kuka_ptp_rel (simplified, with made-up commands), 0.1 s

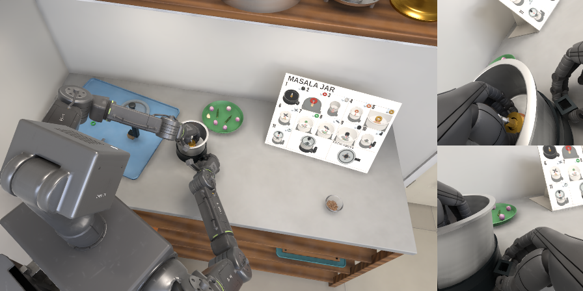R joints 29 5 -64 75 -11 -40 109, 524 131 24, 18 68 -71, 97 -25 0, 16, tips 13 23 104, 20 52 105, 5 52 105, -8 36 47, -18 35 43. L joints 63 48 -96 98 30 -51 72, 541 205 53, -1 1 -100, -100 5 1, 24, tips 13 -20 105, 20 -57 105, 5 -57 105, -8 -34 51, -17 -33 46. Torso joints 797. Base. Camera 43 -269 1082, 45 31 -83, 62 -78 5

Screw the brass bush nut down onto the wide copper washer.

R: PTP_REL {A1 0.02, A2 0.07, A3 0.00, A4 0.17, A5 0.08, A6 -0.09, A7 -0.04}
R: GRIP(1.2)
L: PTP_REL {A1 4.75, A2 -0.79, A3 -6.44, A4 -1.96, A5 10.56, A6 6.04, A7 -12.24}
L: GRIP(9.3)
